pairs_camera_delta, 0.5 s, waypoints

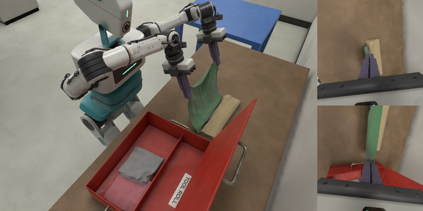R 127 -46 937, 34 78 53, 74 13 -66, 2. L 292 -215 1080, 34 78 52, 72 14 -68, 2. Base. Camera 904, 1 -65 -76

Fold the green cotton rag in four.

R: position x=-38 y=-2 z=+41 rotation rx=+0.2 ry=-0.2 rz=+0.2 grip=+3 | L: position x=-39 y=-2 z=+41 rotation rx=+0.3 ry=-0.1 rz=+0.3 grip=-1 | base forward=+0 left=+0 turn_left=+0.0
